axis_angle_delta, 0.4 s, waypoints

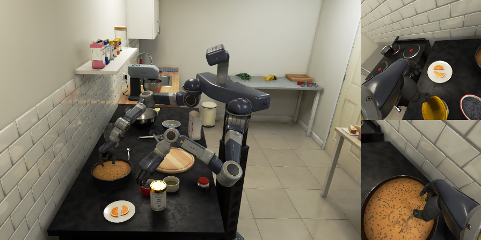R 639 -214 93, -2 18 -98, 99 -16 -5, 27, tips 15 17 125, 15 76 126, 6 43 74, -10 40 66, -21 39 60. L 565 153 204, 5 -20 -98, -97 -24 0, 68, tips 15 -6 125, 21 -88 126, 4 -88 125, -12 -89 122, -28 -91 109. Base. Camera 971 1124 948, -47 -79 -40, -86 51 3

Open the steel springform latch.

right position: 2.5 -8.5 -0.1; rotation: 0.18 -0.08 0.98 28.2; gripper: 2.7; thumb: 0.0 0.0 0.0; index: 0.0 -0.1 0.0; middle: 0.0 0.0 0.0; ring: 0.0 0.0 0.0; little: 0.1 0.0 0.0
left position: 0.0 0.0 0.0; gripper: 6.8; thumb: 0.0 0.0 0.0; index: 0.0 0.0 0.0; middle: 0.0 0.1 0.0; ring: 0.0 0.0 0.0; little: 0.0 0.0 0.0
base: 0.0 0.0 0.0
